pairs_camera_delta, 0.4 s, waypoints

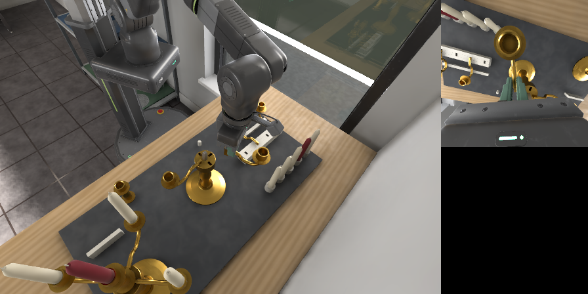R 33 7 607, -3 57 82, -43 73 -53, 8. Camera 742, 4 -56 -83

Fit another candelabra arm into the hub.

position x=-47 y=+21 z=-24 rotation rx=-0.9 ry=+11.8 rz=+16.4 grip=-8
